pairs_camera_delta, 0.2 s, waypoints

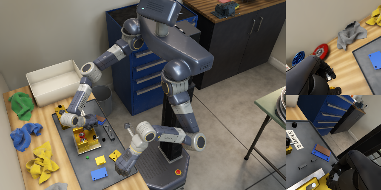R -303 189 1506, 3 68 74, 59 -61 53, 1, tips 16 36 124, 16 59 126, 6 45 63, -10 43 56, -22 42 51. L -84 342 1181, 0 71 70, 78 -44 45, 12, tips 15 -28 124, 15 -66 126, 6 -43 74, -10 -40 66, -22 -39 60. Base. Camera 1272, 0 -71 -71

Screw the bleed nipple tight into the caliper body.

R: position x=+0 y=+4 z=+5 rotation rx=+0.9 ry=+0.1 rz=+0.1 grip=-1 thumb thumb_x=+3 thumb_y=+10 thumb_z=-3 index index_x=+1 index_y=-10 index_z=-3 middle middle_x=+0 middle_y=+0 middle_z=+0 ring ring_x=+0 ring_y=+0 ring_z=+0 little little_x=+1 little_y=-2 little_z=+1 | L: rotation rx=+0.3 ry=+0.0 rz=+0.3 grip=+1 thumb thumb_x=+0 thumb_y=+0 thumb_z=+0 index index_x=+0 index_y=+0 index_z=+0 middle middle_x=+0 middle_y=-1 middle_z=+0 ring ring_x=+0 ring_y=+0 ring_z=+0 little little_x=+0 little_y=+0 little_z=+0 | base forward=+0 left=+0 turn_left=+0.0
